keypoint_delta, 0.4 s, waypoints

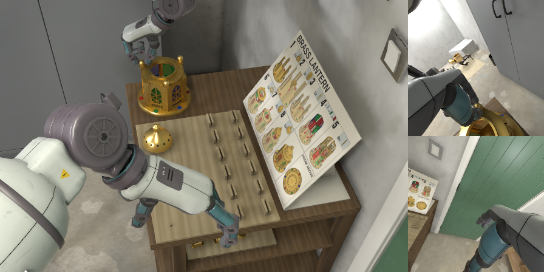R -22 681 404, 0 100 -1, 99 0 -13, 119, tips 21 -14 152, 30 130 154, 6 130 155. L -172 965 1149, 0 100 0, 100 0 -1, 5, tips 21 -40 152, 24 -76 156, 9 -55 79. Base. Camera 1109, 1 75 66, 100 -2 0

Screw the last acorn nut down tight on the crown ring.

R500500501t500500500m500500500 L500500501498500517502500479t500504500i500497500m500500501 B500500500
